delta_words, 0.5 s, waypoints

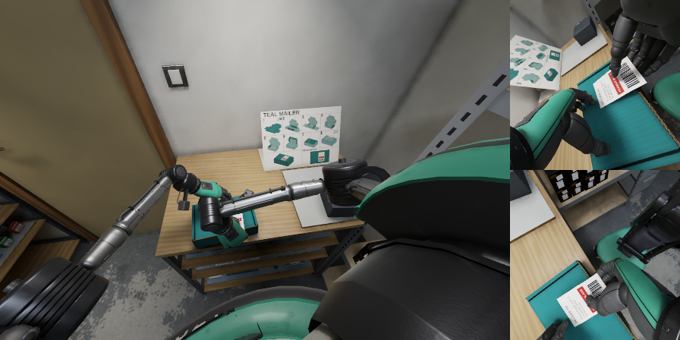R -66 581 296, -14 74 66, 55 61 -57, 21, tips 15 30 124, 21 71 124, 4 62 125, -12 62 122, -28 72 109. L -158 592 374, -8 100 -2, -94 -9 -34, 87, tips 15 2 124, 21 -96 125, 4 -103 125, -13 -97 122, -27 -95 107. Base. Head -29 46. Camera 1502, 0 72 70, 100 0 0

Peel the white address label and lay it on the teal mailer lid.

R right 2 down 1 near 8 tipaway 0 close 6t500502500i500491501m500500500r500500500l500492500 L left 3 down 6 near 1 tipnear 1 tipleft 1 close 3t500500500i500501500m499507502r500500500l499498499 B500500500
